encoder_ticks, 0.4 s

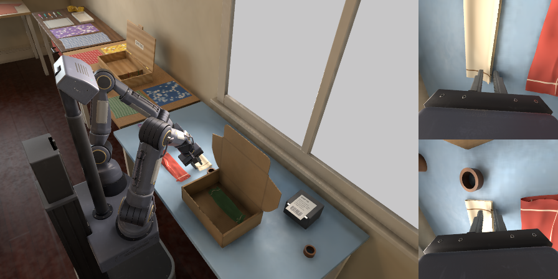R joints -46 30 -17 113 -41 33 154, 455 -44 21, 41 -2 -91, -91 4 -41, 23. L joints -21 20 -5 119 -47 30 -41, 461 143 21, 41 -2 -91, -91 3 -41, 22. Torso joints 345. Base. Camera -158 -943 1070, 47 62 -63, 81 -58 3
1526,2392,1852,3335,1581,2426,3796,23,1813,2273,1987,3400,1509,2392,1580,22,345,0,0,2048

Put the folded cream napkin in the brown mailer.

1531,2398,1854,3330,1585,2426,3791,23,1814,2278,1986,3398,1508,2391,1580,23,344,0,0,2048
